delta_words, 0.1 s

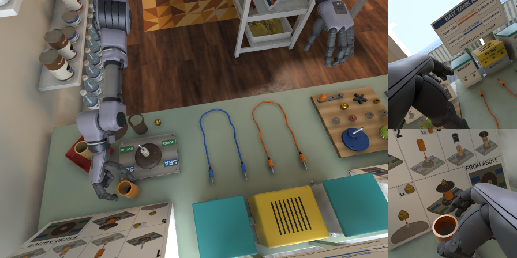R -259 660 106, 55 75 -37, -55 0 -83, 60, tips 15 9 125, 24 85 126, 5 84 126, -11 40 66, -27 38 59. L 358 473 462, -2 92 -39, -19 38 90, 96, tips 15 12 123, 26 -105 124, 5 -106 125, -16 -106 122, -40 -102 103. Base. Camera 740, -4 91 42, 100 4 0

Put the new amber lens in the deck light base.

R right 6 down 12 near 3 tipaway 0 close 5t500503500i500497500m500497500r500500500l500500500 L right 0 B500500500
